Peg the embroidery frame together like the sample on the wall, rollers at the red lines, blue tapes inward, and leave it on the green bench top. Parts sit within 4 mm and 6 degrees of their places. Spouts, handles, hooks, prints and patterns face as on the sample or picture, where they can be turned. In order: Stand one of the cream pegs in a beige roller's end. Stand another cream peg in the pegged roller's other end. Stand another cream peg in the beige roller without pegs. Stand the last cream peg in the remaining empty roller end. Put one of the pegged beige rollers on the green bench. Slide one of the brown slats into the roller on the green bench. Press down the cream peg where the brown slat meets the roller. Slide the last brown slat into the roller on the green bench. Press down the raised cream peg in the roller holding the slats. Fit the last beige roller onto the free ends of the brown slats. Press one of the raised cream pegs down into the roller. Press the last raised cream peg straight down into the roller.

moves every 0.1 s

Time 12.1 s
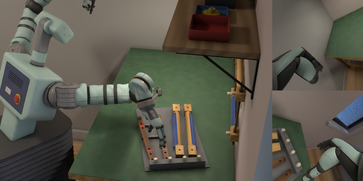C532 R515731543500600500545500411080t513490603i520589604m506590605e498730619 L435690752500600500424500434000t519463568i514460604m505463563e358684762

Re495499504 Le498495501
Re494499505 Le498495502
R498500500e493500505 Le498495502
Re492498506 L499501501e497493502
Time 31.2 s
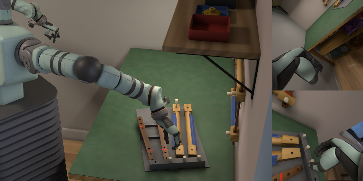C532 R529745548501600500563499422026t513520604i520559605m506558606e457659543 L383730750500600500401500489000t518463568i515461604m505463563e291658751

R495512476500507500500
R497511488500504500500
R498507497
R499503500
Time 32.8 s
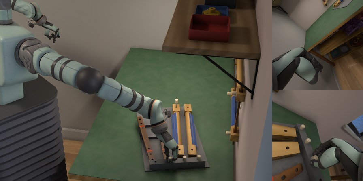C532 R529757544501600500559500419010t513528605i520550605m506551605e458669541 L383730750500600500401500489000t518463568i515461604m505463563e291658751

Rt501511496i499495498m500496498
R499496500t502515494i499493497m499494496
R499489500t501511496i499495498m499495497
R499483500t500508498m500496499
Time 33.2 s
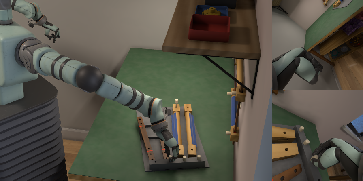C532 R529755544501600500559500419007t513530603i520549605m505551604e458667542 L383730750500600500401500489000t518463568i515461604m505463563e291658751

R501478504500499500500i499496499m500496499
R505475509500497500500
R512479519500495500500
R518486528500493500500
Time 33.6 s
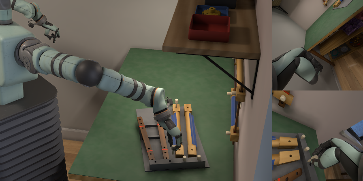C532 R533745551501600500563499423008t513530604i520549605m505551605e458663543 L382730750500600500401500488000t518463568i515461604m505463563e291658751

R519494529500493500500
R516499525500494500500t501510497i499495499m500495498
R509502516500496500500t501508497
R503502506
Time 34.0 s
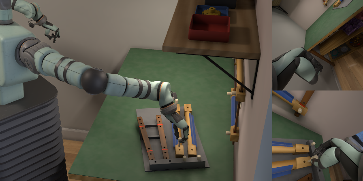C532 R539745560500600500569500427007t513530604i520549605m505551605e461671545 L383730751500600500401500489000t518463568i515461604m505463563e291658751

hold
hold
Ri500496498
hold
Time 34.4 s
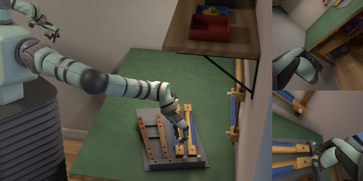C532 R539746560500600500569500428007t513530604i520549605m505551605e461672545 L383730750500600500401500489000t518463568i515461604m505463563e291658751

hold
R499500500500500499500
R499502501500500498500
R499503501500500497500
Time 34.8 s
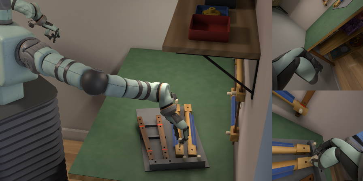C532 R539747560502600500569498428007t513530604i520548605m505551605e461673545 L383730750500600500401500489000t518463568i515461604m505463563e291658751

R499505501
R499506500500500498500e502502502
R499505500e502501502
R499504500e501504501
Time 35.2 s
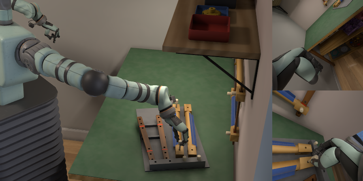C532 R539750560505600500569497428007t513530604i520548605m505551605e462673545 L383730751500600500401500489000t518463568i515461604m505463563e291658751

R499504500
Rt500510497i499496499m500495498
R499503500t501511497i498495499m500494498
Rt501513496i498494498
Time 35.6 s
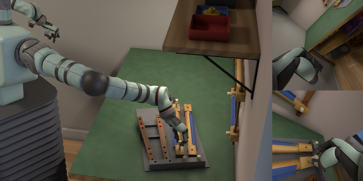C532 R539750561505600500569496428007t513530604i520548605m505551604e462674545 L382730751500600500401500489000t518463568i515461604m505463563e291658751

hold
Rt501509497i499495498m500495498
R499502499t500503499i500499499m500498499
Rt500499500i500501500m500501500
Rt500499500i500502500
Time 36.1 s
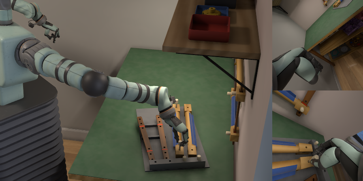C532 R539750561505600500569496428008t513529604i520549605m505551604e462674545 L382730751500600500401500489000t518463568i515461604m505463563e291658751

Rt500498500i500502500m500502500
Rt500498500i500503500m500502500
Rt500494500i500507500m500506500
Rt500493500
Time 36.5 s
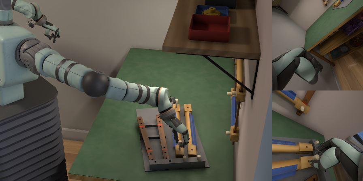C532 R539751560505600500569497428017t513525604i520554605m505556605e462675545 L383730750500600500401500489000t518463568i515461604m505463563e291658751

Rt500495500
Ri500502501
R499498500m500500501
R499497500t500499501
hold
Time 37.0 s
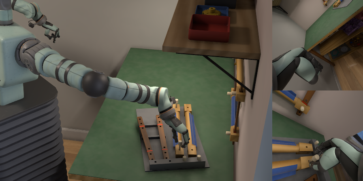C532 R539751560505600500569497428024t513521604i520558606m505558605e462675545 L383730750500600500401500489000t518463568i515461604m505463563e291658751

R499497500
R499495500i500501500
R499490499m500501500
R499484497
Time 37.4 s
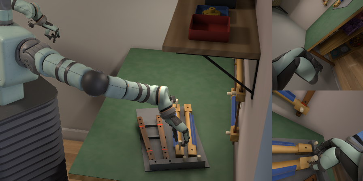C532 R539750560505600500569497428025t512520605i520558606m505558606e461673545 L383730750500600500401500489000t518463568i515461604m505463563e291658751

R501480489500502501500
R503482480500504502500
R505492472500505502500
R506505469501505502500
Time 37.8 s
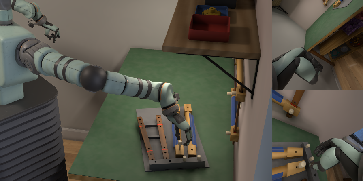C532 R541743552502600500565498424025t512520605i520559606m505559606e461669545 L383730751500600500401500489000t518463568i515461604m505463563e291658751

R504514478500503502500
R501517489
R500512495500501500500
R499505499
